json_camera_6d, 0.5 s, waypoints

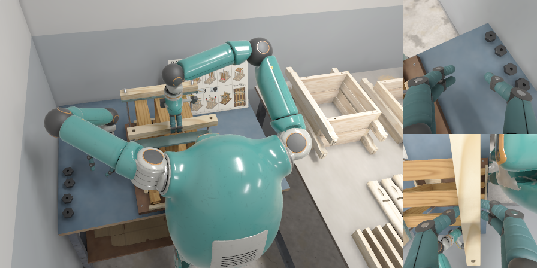R -101 -35 1272, -5 64 77, 25 75 -61, 30, tips 0 -24 145, 12 23 146, -12 24 147. L -418 151 1451, -22 94 27, -95 -26 14, 53, tips 0 36 145, 12 -35 146, -12 -34 147. Base. Camera 1360, 7 -65 -76
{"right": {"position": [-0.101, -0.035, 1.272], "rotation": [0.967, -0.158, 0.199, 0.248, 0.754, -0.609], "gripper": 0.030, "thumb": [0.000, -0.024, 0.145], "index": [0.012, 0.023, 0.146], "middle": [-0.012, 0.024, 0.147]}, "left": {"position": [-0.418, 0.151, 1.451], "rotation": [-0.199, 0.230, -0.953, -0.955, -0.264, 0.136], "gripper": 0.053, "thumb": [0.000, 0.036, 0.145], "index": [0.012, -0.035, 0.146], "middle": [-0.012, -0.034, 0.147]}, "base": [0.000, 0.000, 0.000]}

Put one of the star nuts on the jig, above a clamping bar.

{"right": {"position": [-0.105, -0.031, 1.279], "rotation": [0.967, -0.145, 0.209, 0.246, 0.740, -0.626], "gripper": 0.015, "thumb": [0.000, 0.000, 0.135], "index": [0.012, 0.006, 0.141], "middle": [-0.012, 0.004, 0.140]}, "left": {"position": [-0.429, 0.153, 1.454], "rotation": [-0.199, 0.229, -0.953, -0.955, -0.264, 0.136], "gripper": 0.054, "thumb": [0.000, 0.036, 0.145], "index": [0.012, -0.035, 0.146], "middle": [-0.012, -0.035, 0.147]}, "base": [0.000, 0.000, 0.000]}
